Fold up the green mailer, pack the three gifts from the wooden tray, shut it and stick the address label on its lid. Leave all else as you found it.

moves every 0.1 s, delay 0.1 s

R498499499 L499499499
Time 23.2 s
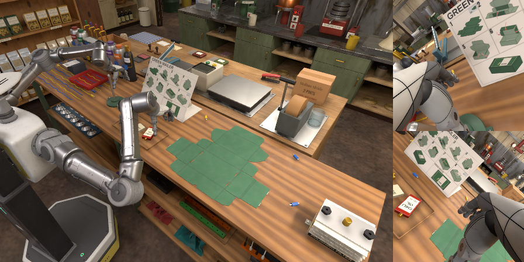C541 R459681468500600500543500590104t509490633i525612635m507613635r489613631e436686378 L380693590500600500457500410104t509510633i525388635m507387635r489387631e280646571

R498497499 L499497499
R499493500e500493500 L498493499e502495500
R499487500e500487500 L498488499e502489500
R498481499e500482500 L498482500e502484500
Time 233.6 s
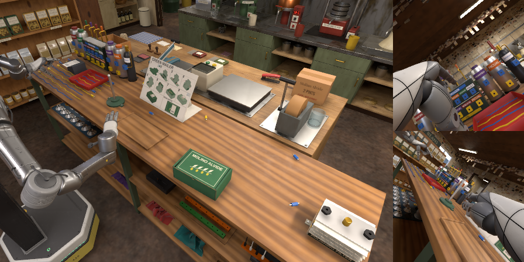C541 R382715497490585552484447583038t530605601i529652609m505666610r481656605e365668373 L248691641549564559459577451074t509510633i516388634m506453580r489457571e142627581

B502551500
B501547499
B501542499
B501539500
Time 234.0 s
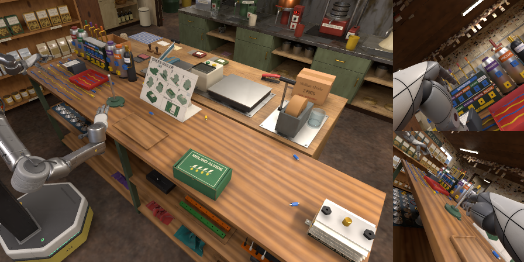C541 R366715511490585552484447583038t530605601i529652609m505666610r481656605e349668386 L233691655549564558459577451074t509510633i516388634m506453580r489457571e127627594

B501535500
B501531500
B501526499
B501522500
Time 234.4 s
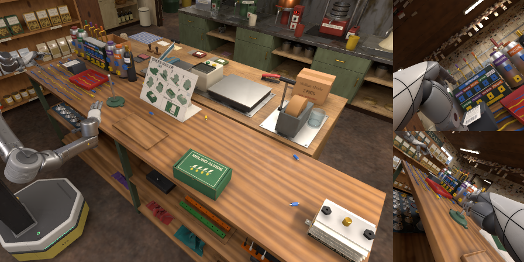C541 R356715520490585552484447583038t530605601i529652609m505666610r481656605e339668395 L222691664549564558459577451074t509510633i516388634m506453580r489457571e117627603

B501518500
B501513500
B500508500
hold
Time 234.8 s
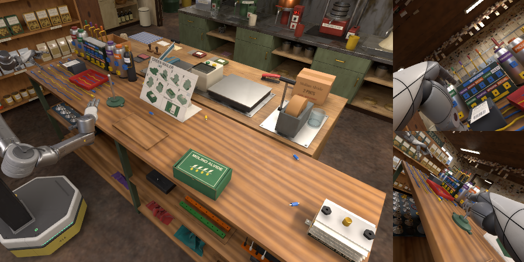C541 R351715525490585552484447583038t530605601i529652609m505666610r481656605e335668399 L217691669550564558459577451074t509510633i516388634m506453580r489457571e113627607

hold
hold
hold
hold
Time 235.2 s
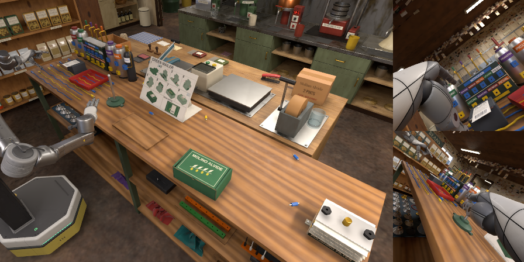C541 R351715524490585552484447583038t530605601i529652609m505666610r481656605e335668399 L217691669549564559459577451074t509510633i516388634m506453580r489457571e112627607

hold
hold
hold
hold
hold
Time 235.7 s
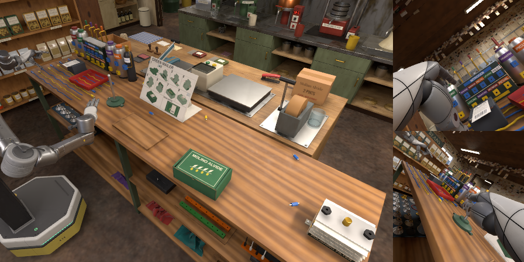C541 R351715525490585552484447583038t530605601i529652609m505666610r481656605e335668399 L217691669549564559459577451074t509510633i516388634m506453580r489457571e112627607

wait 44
L501503502501500499500t501496501i500508502
L503507505502500498500t501492501i500511502
L504512508503500498500t502490500i500513501
L505515510503500497500t502490500i500511500
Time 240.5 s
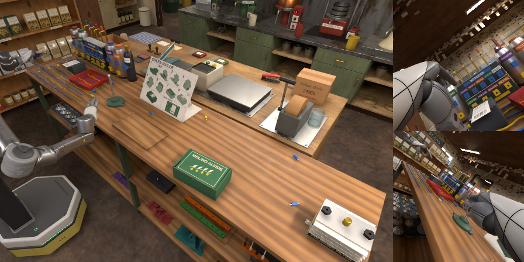C541 R351715525490585552484447583038t530605601i529652609m505666610r481656605e335668399 L218693671550562560460578452063t510504634i517397636m506453580r489457571e113633608

L507518513504500496500t502490500i500510500
L508520514505500496500t502490500i500510500
L508521515505500496500t502490500i500511500
L508520515505500495500t502490500i500511500
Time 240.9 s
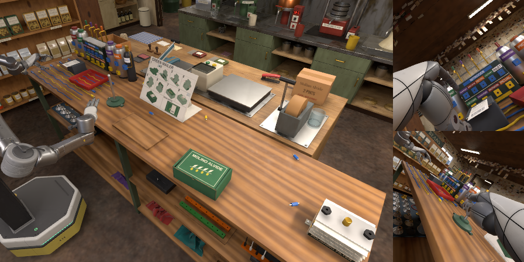C541 R351715525490585552484447583038t530605601i529652609m505666610r481656605e335668399 L221700676553557563463582456045t512492634i517409636m506453580r489457571e115644609

L509519515505500496500t502490500i500511500
L509518514505500496500t502491500i500505500
L510514514504500497500t501492500i499506500
L511511513t501493500
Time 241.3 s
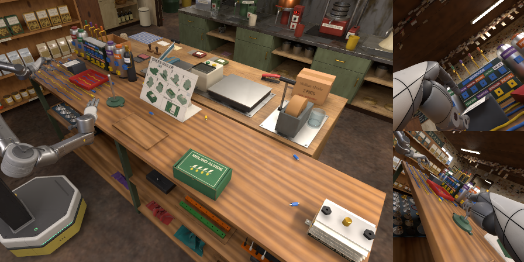C541 R351715525490585552484447583038t530605601i529652609m505666610r481656605e335668399 L225708683557549566468587462026t514480634i517422636m506453580r489457571e119660608

L511507513501500499500t499500500i500507499
L510504512t500502500i500502499
L510503512t500499500
L509502511i500502500
